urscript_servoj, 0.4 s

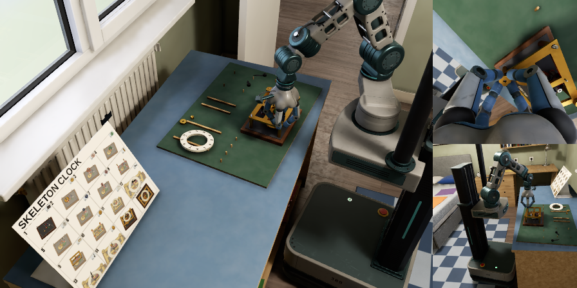R joints 70 -118 22 113 1 44 128, 371 113 104, -1 0 -100, 17 -99 0, 18, tips 0 -18 158, 18 0 157, 0 20 157, -19 0 158. Torso joints 525. Base. Camera -13 1253 1139, 35 -62 -70, -87 -49 0
servoj([1.2167, -2.0648, 0.3846, 1.9772, 0.0091, 0.7726, 2.2400])
rq_move(226)
set_thumb([0.000, -0.018, 0.158])
set_index([0.018, 0.000, 0.157])
set_middle([0.000, 0.020, 0.157])
set_ring([-0.019, 0.000, 0.158])
set_torso([0.525])
set_base([0.000, 0.000, 0.0000])

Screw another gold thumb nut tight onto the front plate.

servoj([1.2467, -2.0863, 0.3925, 1.9631, 0.0093, 0.7758, 2.8282])
rq_move(249)
set_thumb([0.000, -0.009, 0.154])
set_index([0.008, 0.000, 0.152])
set_middle([0.000, 0.007, 0.152])
set_ring([-0.007, 0.000, 0.152])
set_base([0.000, 0.000, -0.0003])
